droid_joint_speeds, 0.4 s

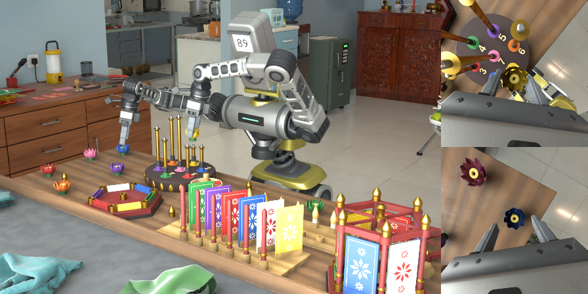R joints 143 96 -120 119 -95 108 -111, 327 -452 66, 14 -15 -98, -73 -68 0, 70. L joints 141 4 -103 100 -45 67 23, 308 -94 154, 10 -18 -98, -88 -47 0, 52. Torso joints 223. Base. Camera 1665 1307 680, -70 -66 -29, -68 73 -1

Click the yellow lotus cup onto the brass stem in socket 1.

[0.00, 0.00, 0.00, 0.00, 0.00, 0.00, 0.00, 0.36, -0.01, 0.00, -0.02, 0.04, -0.02, -0.03, 0.02, 0.62, 0.000, 0.000, 0.000, 0.000]
